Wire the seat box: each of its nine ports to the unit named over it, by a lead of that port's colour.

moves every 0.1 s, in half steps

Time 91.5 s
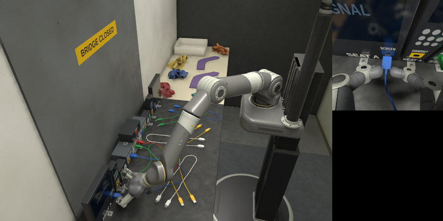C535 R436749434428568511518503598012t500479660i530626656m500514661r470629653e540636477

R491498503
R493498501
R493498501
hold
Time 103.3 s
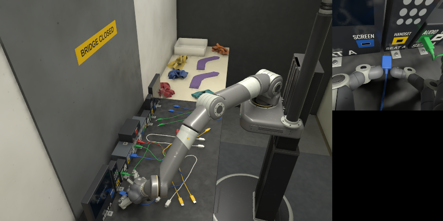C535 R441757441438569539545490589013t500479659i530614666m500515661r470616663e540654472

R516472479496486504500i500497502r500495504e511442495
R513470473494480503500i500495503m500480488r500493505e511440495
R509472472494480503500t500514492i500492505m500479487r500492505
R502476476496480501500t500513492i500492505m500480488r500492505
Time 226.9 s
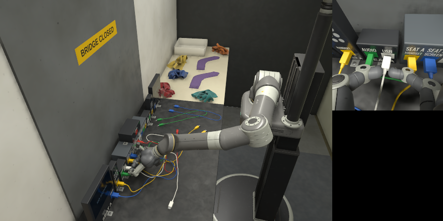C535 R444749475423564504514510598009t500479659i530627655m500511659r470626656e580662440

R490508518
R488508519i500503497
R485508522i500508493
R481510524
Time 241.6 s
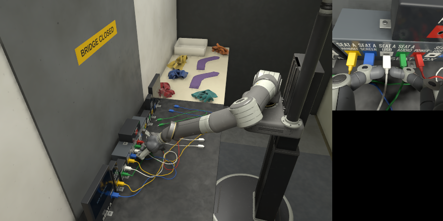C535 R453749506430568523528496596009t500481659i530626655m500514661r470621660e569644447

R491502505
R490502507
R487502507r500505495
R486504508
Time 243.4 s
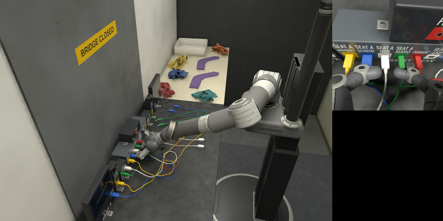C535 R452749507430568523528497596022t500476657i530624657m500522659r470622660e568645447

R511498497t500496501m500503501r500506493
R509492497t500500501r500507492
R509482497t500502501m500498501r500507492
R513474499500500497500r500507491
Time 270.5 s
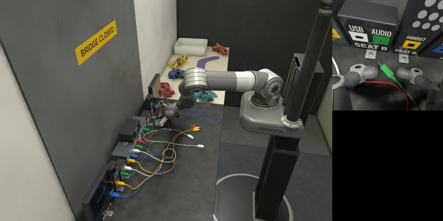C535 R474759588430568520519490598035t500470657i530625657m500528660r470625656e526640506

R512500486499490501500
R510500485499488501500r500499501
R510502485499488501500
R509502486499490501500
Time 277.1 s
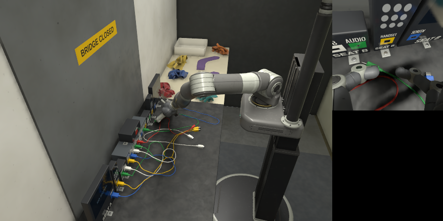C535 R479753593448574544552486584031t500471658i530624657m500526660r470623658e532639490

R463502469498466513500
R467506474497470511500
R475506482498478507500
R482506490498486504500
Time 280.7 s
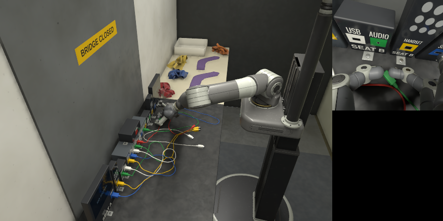C535 R474758589430567523519486597008t500480658i530608670m500512659r470613667e528655493

R522510529496496501500t500501500i500507495r500506495
R525510529i500506496m500501501r500507495
R521510525i500505496r500507494
R514508515i500504497m500500501r500506495
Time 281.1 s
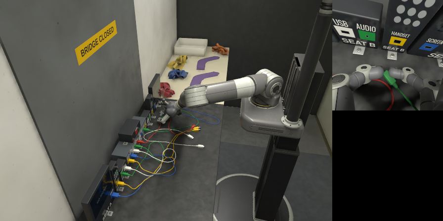C535 R478758595429567522518487598009t500480658i530616664m500512659r470619662e526657497

R507508507497498500500i500504498
Ri500503498r500500499
hold
hold
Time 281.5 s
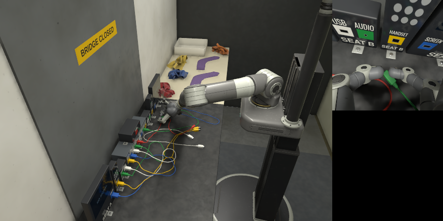C535 R478758595429567521517488598009t500480658i530619661m500512659r470619661e526657499

Ri500501499r500501500
hold
hold
Rr500500499
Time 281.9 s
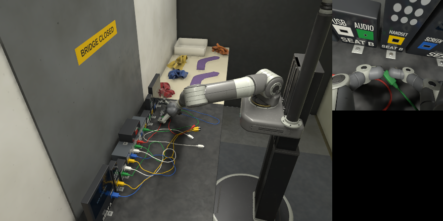C535 R478758595429568521517488598009t500480658i530620661m500512659r470621660e526657499

Rr500501499
R504508507500502497500
R505508511503506494500r500500501
R509506516505510490500
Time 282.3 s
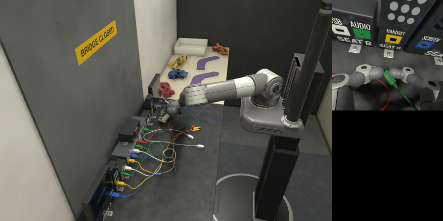C535 R479758597432569524520486597009t500480658i530620661m500512659r470622659e526656499

R512506522503514489500r500499500
R515506524502518487500
R515506524502520487500
R514506520502518490500
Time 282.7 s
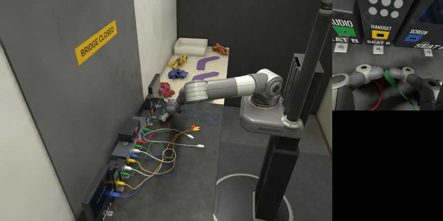C535 R482758602441574533531483594009t500480658i530620661m500512659r470616664e527651498

R512506516500516494500
R510506510499510496500
R506506506500504497500
hold
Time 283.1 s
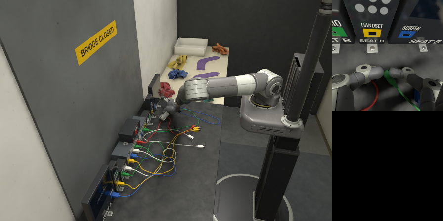C535 R483758603445575536536483592009t500480658i530620661m500512659r470616664e527648498

hold
R503500500i500501500r500506495
R503492500500498500500t500500501i500502499m500503501r500507494
R504484502499492501500t500498500i500503497m500506500r500507494
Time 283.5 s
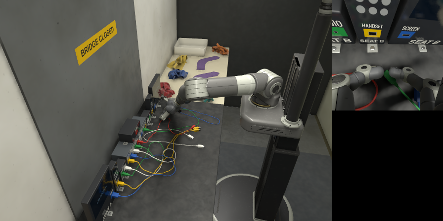C535 R483757603445575535535483592010t500480658i530622659m500513660r470619662e527648498

R507478504498484504500t500497500i500503497m500508500r500508493
R511480506497470506500t500497500i500503497r500505496
R518484508494458508500i500503497r500505496
R522490509493450510500
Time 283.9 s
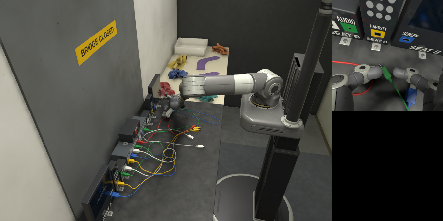C535 R485753604436574522516485598019t500478658i530621660m500520660r470624658e525648506

R524496511491448511500t500499500i500503497m500501500r500501499
R520500509491452511500i500503497
R514502506493458510500i500503497
R510502505496470507500e498514568
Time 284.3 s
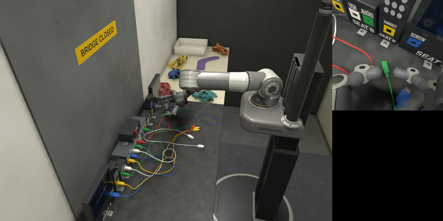C535 R490753605428569492479490597021t500477658i530618662m500521660r470623658e522651528

R506502503496484504500i500503497
R501502499499492501500i500503497
Ri500503497
R500500500
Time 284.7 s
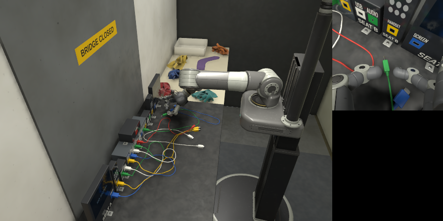C535 R490753605428568487474490596021t500477658i530616664m500521660r470623658e521653533

Ri500505496
R499502501
R497512503503500492500
R496522504505500485500i500505496
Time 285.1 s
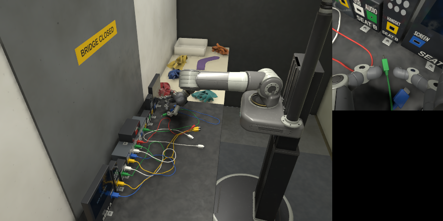C535 R490755605431571488474490596021t500477658i530620661m500521660r470623658e521653532

R497524503503500489500i500505496
R499522501
R500516500500500497500
R500510500i500502498
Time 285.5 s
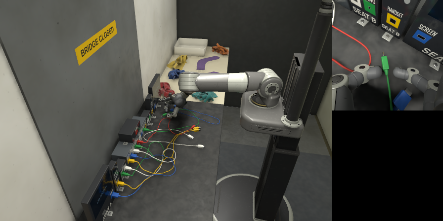C535 R489759606434574489473490596021t500477658i530623659m500521660r470624658e521656531

R501506499500500500500r500502498
hold
hold
Rt500504500i500502498m500496500r500501499
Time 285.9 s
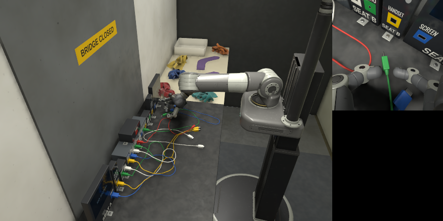C535 R489759606433574489473490596021t500477658i530623659m500521660r470624658e521656530

Rt500505500m500495500
R500502500m500495500
Rt500504500m500495500
Rt500503500m500495500
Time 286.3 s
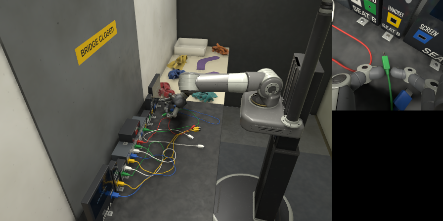C535 R489759606433574489473489596010t500482658i530622660m500515660r470624658e521656530

Rt500503500m500495500
Rt500504500m500495500
Rt500499500m500499500
Rt500506496i500501499m500488493r500499501
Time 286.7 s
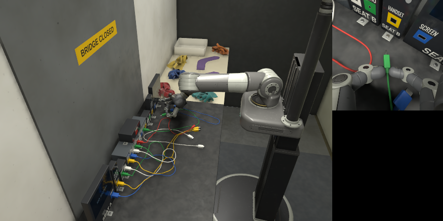C535 R489759606433574489473490596006t500483658i530622660m500512661r470624658e521656530

Rt500514490i500497502m500477483r500495504
Rt500520486i500494505m500469476r500491507
Ri500492506
Rt500522485i500494504m500468476
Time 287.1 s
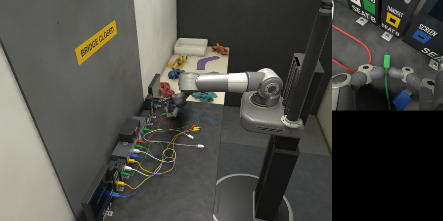C535 R489759606433574490473489596005t500483659i530612668m500511660r470622659e521656530

Ri500496503r500492506
Rt500523484i500499501
Rm500469477
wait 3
Rt500523483i500499500r500492506
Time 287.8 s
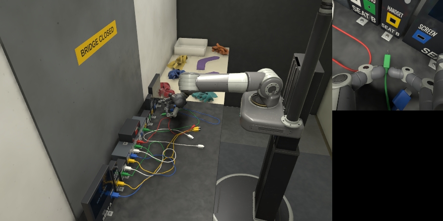C535 R489759606433574490473489596005t500483660i530609670m500511660r470621660e521656530

hold
hold
R506492494i500495503
R514478492497502500500i500493504
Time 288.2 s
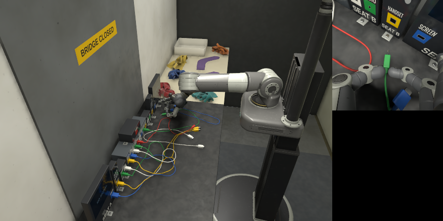C535 R489759606433574490473489596005t500483660i530607670m500511660r470620661e521656530

R522460488501506499500r500492506e502474473
R527444482507510496500t500522483i500496502m500471479r500492505e504464441
R525430468516520496500t500519486i500496502m500475484r500492505e515434408
R518428455521530496500t500520485m500473482r500492505e533398389
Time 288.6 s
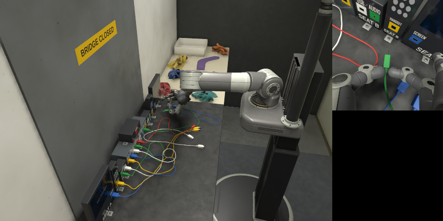C535 R495746602434575501482483597005t500483660i530600674m500511660r470608669e523646517

R499448441516536499500t500522483m500470479r500492505e544408378
R475476433506538503500t500523482m500469477r500492504e547452378
R454504431487532510500i500499500r500492504e533478422
R441522438471526516500
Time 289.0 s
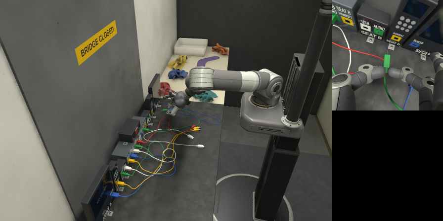C535 R491740588435573520508481598005t500483660i530597676m500511660r470598674e532632494

R443534460466516516500i500499500r500496502
R452540482467508512500i500498501
R465536495477502508500
R479526501490500504500
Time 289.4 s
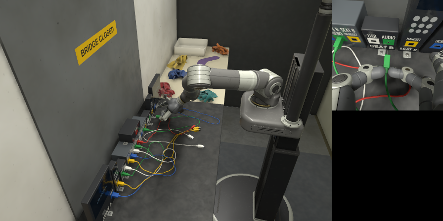C535 R480748582430571509517505598005t500483660i530596676m500511660r470595676e529634502

R492512500496500501500t500522483i500498500m500471480r500499500
R497502500t500520485i500498500m500474483r500498501
Rt500517487i500496502m500478487r500495502
Rt500514490i500495502m500483491r500495502
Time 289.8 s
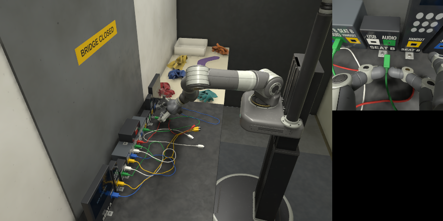C535 R479750582429570508517507598005t500483660i530593677m500511661r470593677e528635503

Rt500512491i500498501m500485492r500498501
Ri500501499r500501499
hold
Ri500504499m500483489r500504498
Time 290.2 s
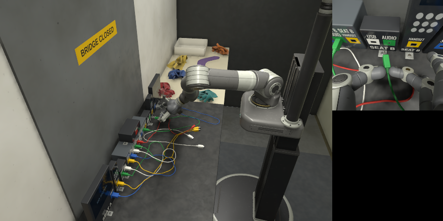C535 R479749582429570508517507598005t500484658i530592677m500512662r470591677e528635503

Ri500516492r500516492
Ri500520489r500520489
Ri500519488r500519489
Ri500518487r500518488
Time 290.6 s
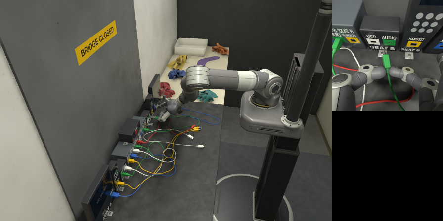C535 R479749582429570508517507598005t500484658i530610668m500512662r470609668e528635503

Ri500514490r500513491
Rr500511492
Ri500506495r500507494
hold
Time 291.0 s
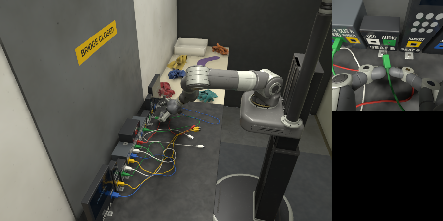C535 R479749582429570508517507598005t500484658i530624657m500512662r470624657e528635503

hold
R497500500504508499500
R494500500509514497500
R490500498511520497500
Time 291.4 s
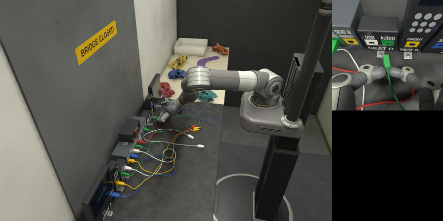C535 R478750582431571513522503597005t500484658i530626656m500512662r470626655e529635499

R486502500513522496500
R484502501511520495500
R484500501510518496500
R489500500
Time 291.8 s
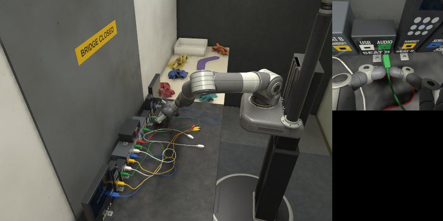C535 R475750583435571528535496593005t500484658i530626656m500512662r470626655e533635490

R494500500503504500500
hold
hold
R499498499
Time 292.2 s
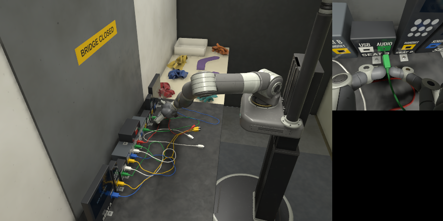C535 R474750583436571531538494592005t500484658i530626656m500512662r470626655e533636489

R497498500
R496498501
R496500501
R494500503
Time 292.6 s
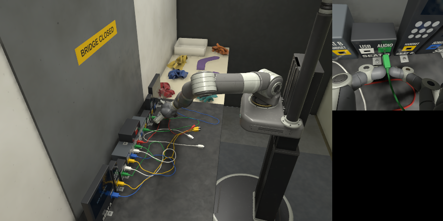C535 R474750583436571531538494592005t500484658i530626656m500512662r470626655e533636489

R494500503
R493500501
R490500501
hold
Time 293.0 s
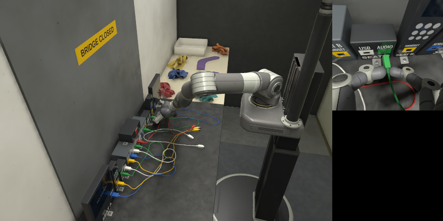C535 R473750584437571531538494592005t500485657i530626656m500513662r470626655e533636489

hold
hold
R494498497500496500500
R493498496500492500500
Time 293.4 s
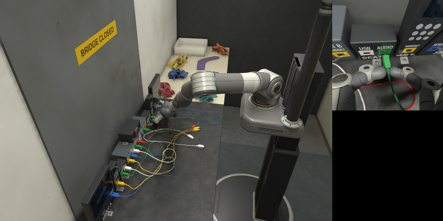C535 R472750583436571531538493592005t500485657i530626656m500513662r470626655e533636490

R493500496500490500500
R492500497499488501500
R490500498500490500500
R489500500500492500500
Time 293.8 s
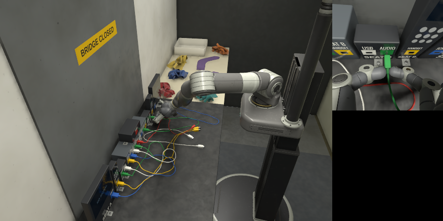C535 R472750583434571526531493595005t500485657i530626656m500513662r470626655e532636491

hold
hold
R492500500
R487502501
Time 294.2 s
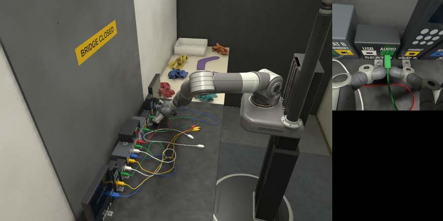C535 R471750583434571525530493595005t500485657i530626656m500513662r470626655e531636492

R484502501
R483502502
R483502502
R482500504
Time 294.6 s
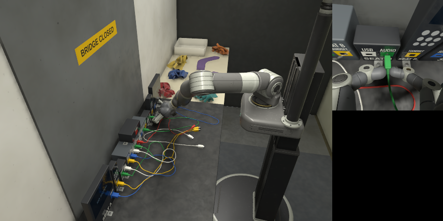C535 R471750584434571525529493595005t500485657i530626656m500514662r470626655e531637493

R479500504
R479502504
hold
R486500502
